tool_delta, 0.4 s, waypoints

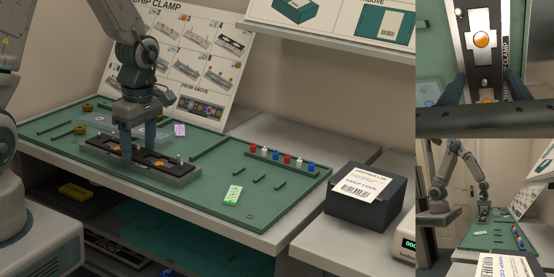R -125 582 1197, 1 100 0, -57 1 -82, 66. Camera 620, 2 42 91, 100 -4 0

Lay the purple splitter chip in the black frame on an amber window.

R499489466500500486471
